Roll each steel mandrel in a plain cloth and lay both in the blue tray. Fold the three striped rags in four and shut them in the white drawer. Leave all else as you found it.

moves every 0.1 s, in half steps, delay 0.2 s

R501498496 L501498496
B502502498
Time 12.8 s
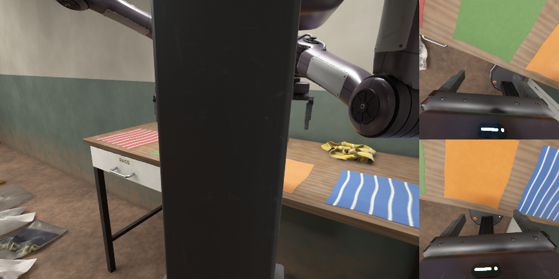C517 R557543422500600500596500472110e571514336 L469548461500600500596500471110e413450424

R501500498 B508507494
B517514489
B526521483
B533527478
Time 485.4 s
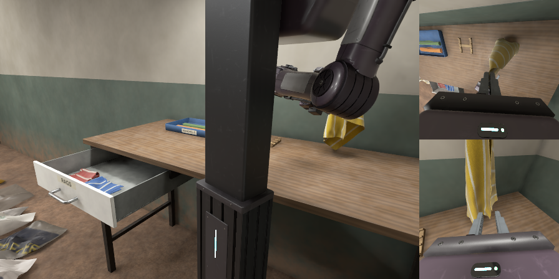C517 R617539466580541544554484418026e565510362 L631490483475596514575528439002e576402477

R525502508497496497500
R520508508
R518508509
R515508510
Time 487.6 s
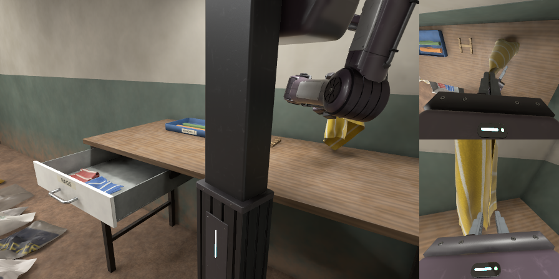C517 R629543472579541545557479420026e572513366 L631490483475596513574528439002e576402477

hold
hold
hold
hold
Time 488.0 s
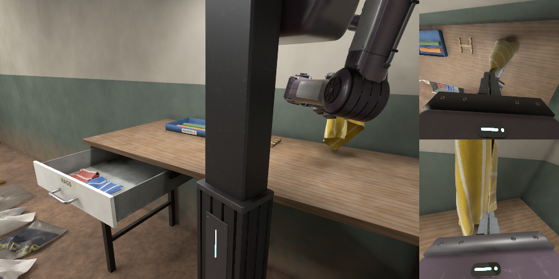C517 R629543472579541545557479420002e572513366 L631490483475596513574528439002e576402477

hold
hold
hold
hold
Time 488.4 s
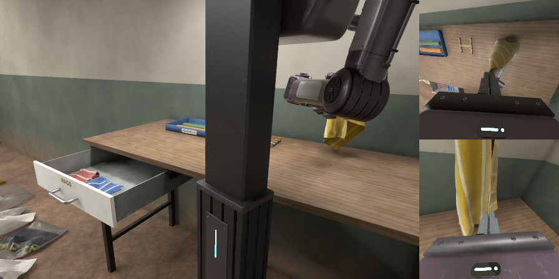C517 R629543472579541545557479420002e572513366 L631490483475596513574528439002e576402477

hold
hold
R497498497499498502500 L496500500500504500500
R497496492497494503500 L493502502501508498500
R496494483494488504500 L490506503501516498500
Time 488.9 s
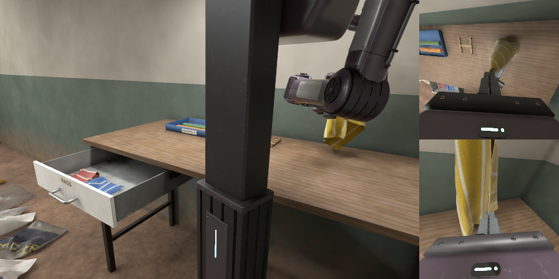C517 R629543472579542546557479421002e572513366 L631490483475596514574528439002e576402477

R495494479491484507500 L490508505503522499500
R495496474488482508500 L489508506503526497500
R496496473488480508500 L489508506503528497500e486484509
R495494474488480508500 L488510508503530499500
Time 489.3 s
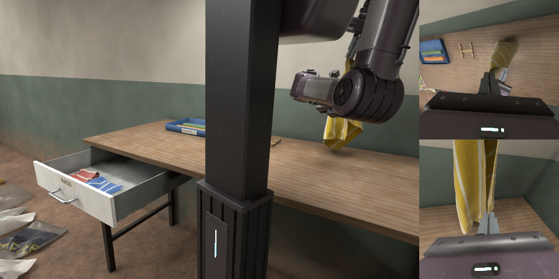C517 R629542467571549551567477429002e575512358 L630492484479596519564528428002e573400480

R496492477488480508500 L488510508501530498500
R498490478486480507500 L488510508501528496500
R500490478486480507500 L488510508503528497500
R502490479485480505500 L486510507503530499500
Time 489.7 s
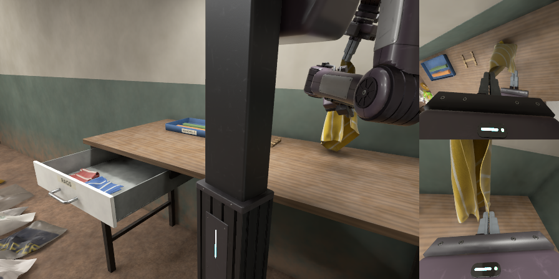C517 R629540462560558556578475443002e580511349 L628495486486596524547528416002e570397483

R505488481485480505500 L486508507503530499500e486502525
R505488481485480505500 L488508508501530496500
R507488483485480505500 L487512510501528498500
R506488485486480503500 L487510510503528499500
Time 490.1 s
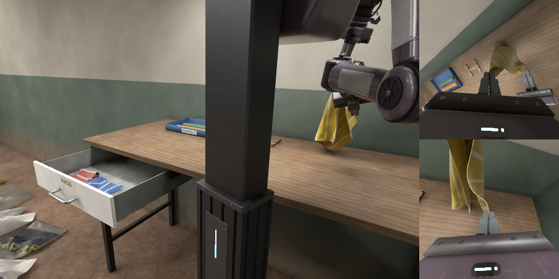C517 R630538458548567557587473458002e586510342 L626497488493596528527529408002e566396488

R508486486486480503500 L486510507503530497500
R510484487485480500500 L487508506503530497500e484500524
R511482487485480500500 L488508508503528499500e484508530
R512482492485480500500 L487510510501528498500
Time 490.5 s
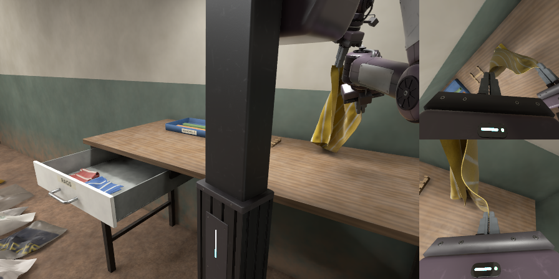C517 R632535455538574555592471475002e589508339 L623499490501595531507531405002e562395492

R512484492486480499500 L487512510501530496500
R512482492484480498500 L486510509503530497500
R512482492484480498500 L486510507503528499500
R513480494484480496500 L488508508503528499500
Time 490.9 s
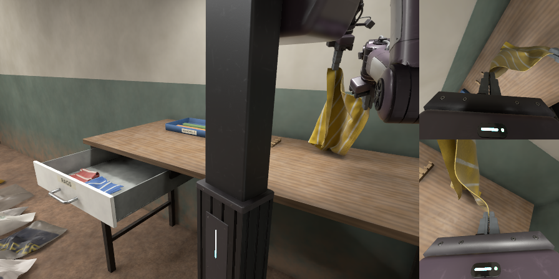C517 R636532452530580551595469493002e579510346 L621502492510594531486533406002e558395497

R515480495484480496500 L488508508501530496500
R516478498485482494500 L489510506501530496500
R515478500487482495500 L488510508503528499500
R516478498485480494500 L488510508503528499500
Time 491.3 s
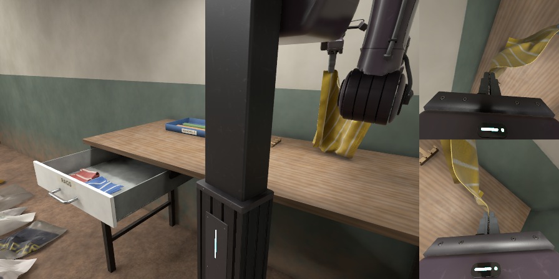C517 R639528451526585547594466509002e573512356 L619504494518594530468534411002e554395500

R513478499485480494500 L489510506501530496500e473516535
R512476498486482492500 L489510506501530496500e472528545
R509476499488484493500 L488510508503528499500e470532544
R505474498488488491500 L486510507503528499500e469532541
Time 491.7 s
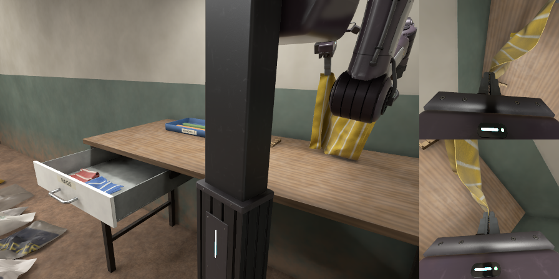C517 R643523451523588541590464526002e575513367 L618507496526593526450536421002e549396505

R500472496487490490500 L489510506503530497500e465534540
R496472494487490490500 L490510505503530497500e463534539
R495472496488492491500 L489510506503528499500e462538537
R495474496490492492500 L489508506501528498500e459538533
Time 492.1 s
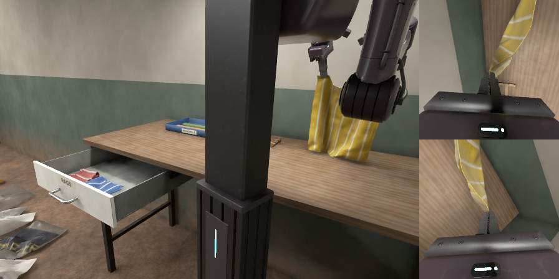C517 R644517451526591533583461540002e584514370 L615509498533592521433539437002e540404516

R497476497490494492500 L489508506501526498500e464536527
R497482497492496493500 L492506503501518496500e472530521
R497488497495496496500 L496502500503512499500
Le495514507
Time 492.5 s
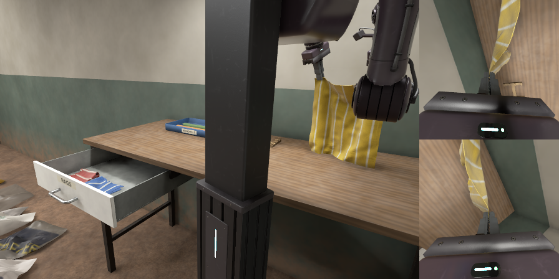C517 R643512451531591528579459546002e590514371 L613511500538591516423541450002e531411522

hold
R501498496 L499500497
hold
hold
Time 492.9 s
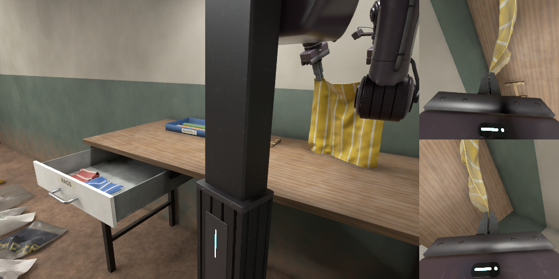C517 R643512451531591528578459547002e590514372 L613512500538591516422541452002e530413523

L499498497
hold
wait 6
R499502497499502497500 L501502498500502500500
R499508497499504497500 L504508500500504500500
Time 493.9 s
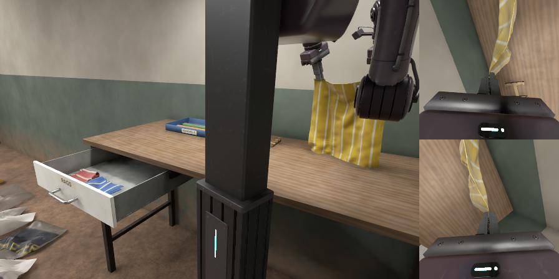C517 R643511451531591528578459547002e590514372 L613512500538591516422541452002e530413523

R500514496500506500500 L509514504500506500500
R500520496500508500500 L515520506502508501500
R498524495498510499500 L511522504502510501500
R494524493498508499500 L506524502503508499500
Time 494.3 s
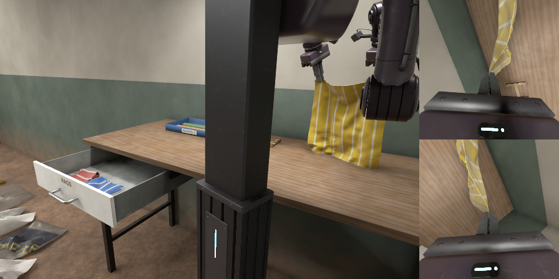C517 R643514450532591526580459544002e593514368 L615514501538591514420540455002e532415524

R487522490498504499500 L494522498e496532511
R477520487500502500500 L485520490500504500500
R474520485500502500500 L477520487
R474520485 L472520485
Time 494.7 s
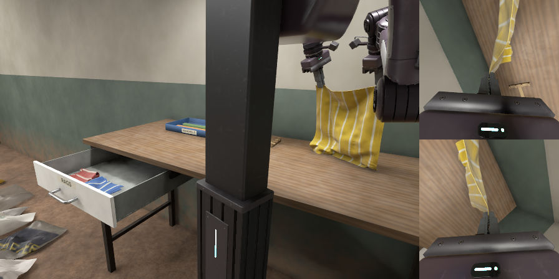C517 R641519449534591523582459541002e595514362 L615520501539591513418541459002e531420525

R474522485 L472520485
R474522485 L475522486
R474526485 L474526485499500502500e493522506
R474528485499500502500 L472528485e493536508
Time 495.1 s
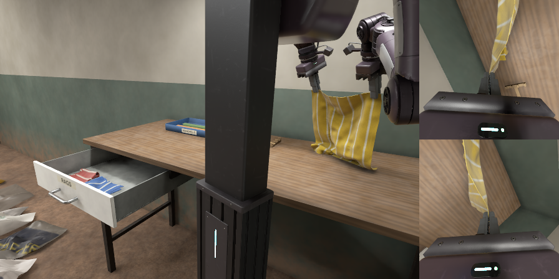C517 R636524446535591522582459540002e597512354 L610524498539591513418541460002e530423526

R472528485 L471526486501498503500
R472528485497500501500 L471526486
R472528485497500501500 L472528485
R474528485 L472530483499500502500e491530505
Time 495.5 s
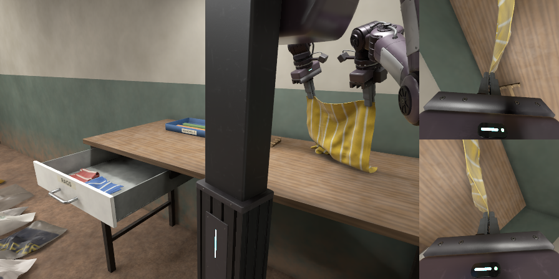C517 R630531443534592522582460540002e599510347 L604530496537592513418539459002e528429528

R474528485499500502500 L472528485e486540507
R473528487 L471528486501500503500
R469528486499500504500 L471528486
R472528485 L472528485499500504500
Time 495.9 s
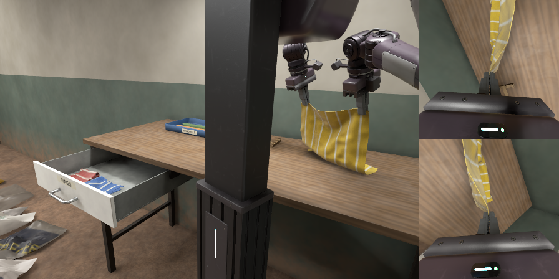C517 R624537440533592521583461541002e604507341 L598537493536592513417538459002e525435529

R472530485497500503500 L472528485499500504500e492524499
R472530485497500503500 L472528485499500504500e483534504
R471528486499500504500 L472528485499500504500e485534500
R472528485499500504500 L472528485499500504500e494522500
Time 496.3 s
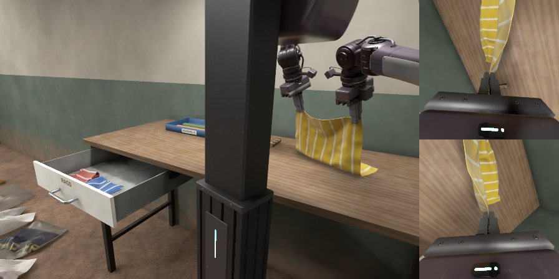C517 R618543438531593519584464541002e608505338 L592544490534593513416536459002e523441529

R472528485499500504500 L472528485499500504500
R472528485499500504500 L472528485e487524499
R474528485499500504500 L473526487499502504500e477532499
R475526488499500504500 L475524486
